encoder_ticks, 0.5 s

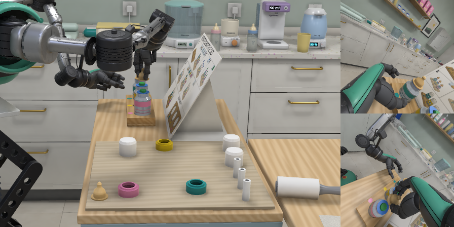R joints 89 57 -81 95 114 -69 -46, 490 -171 161, 0 0 -100, 17 99 0, 23, tips 16 26 124, 24 64 125, 6 64 125, -10 42 56, -22 42 51. L joints 109 4 -137 113 -155 92 38, 504 -5 89, 80 -48 -36, -51 -86 -1, 66, tips 15 -6 124, 24 -87 126, 6 -87 125, -10 -40 66, -22 -39 60. Torso joints 313. Base. Camera -542 -1703 642, 57 76 -32, 80 -59 2
3060,2698,1128,3127,3344,1262,1519,23,16,26,124,24,64,125,6,64,125,-10,42,56,-22,42,51,3283,2089,486,3338,280,3096,2485,66,15,-6,124,24,-87,126,6,-87,125,-10,-40,66,-22,-39,60,313,0,0,2048

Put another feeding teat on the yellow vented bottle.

3065,2584,1104,3049,3322,1302,1543,8,17,37,122,23,57,123,6,60,123,-11,42,57,-21,42,51,3284,2089,487,3339,280,3097,2485,66,15,-6,124,24,-87,126,6,-88,125,-10,-40,66,-21,-39,59,313,0,0,2048
